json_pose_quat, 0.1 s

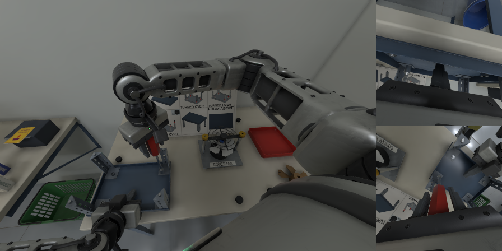R 358 -36 177, 0 0 -100, -44 90 0, 46. L 318 82 18, 67 -27 -70, 37 93 0, 0. Base. Head -26 46. Camera 112 -35 499, 63 -30 -72, -44 -90 0
{"right": {"position": [0.358, -0.036, 0.177], "rotation": [0.001, -0.227, 0.974, -0.001], "gripper": 0.046}, "left": {"position": [0.318, 0.082, 0.018], "rotation": [0.383, 0.174, 0.904, -0.073], "gripper": 0.000}, "base": [0.000, 0.000, 0.000], "head": [-0.450, 0.798]}

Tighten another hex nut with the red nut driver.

{"right": {"rotation": [0.001, -0.225, 0.974, 0.000]}, "left": {"position": [0.318, 0.082, 0.015], "rotation": [0.379, 0.174, 0.906, -0.071]}, "head": [-0.452, 0.796]}
